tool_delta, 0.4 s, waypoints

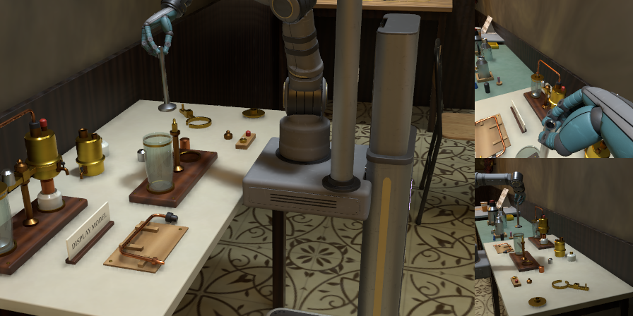R -195 366 1493, 16 82 -54, -96 1 -28, 7, tips 13 29 104, 19 47 105, 5 49 105. Base. Camera 733, -1 40 92, 100 3 0

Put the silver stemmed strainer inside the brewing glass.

R510530554505500492493t501515494i499493497m500492496 B500500500
